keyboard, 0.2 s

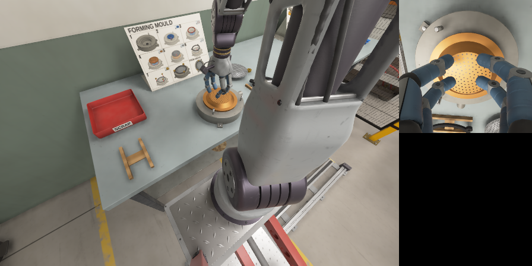R 75 370 486, 0 100 0, -66 0 75, 31, tips 18 -23 147, 18 23 147, -18 23 146, -18 -23 146. Base. Camera 490, 0 82 57, 100 0 0

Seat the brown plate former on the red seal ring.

> d1 w7 q8
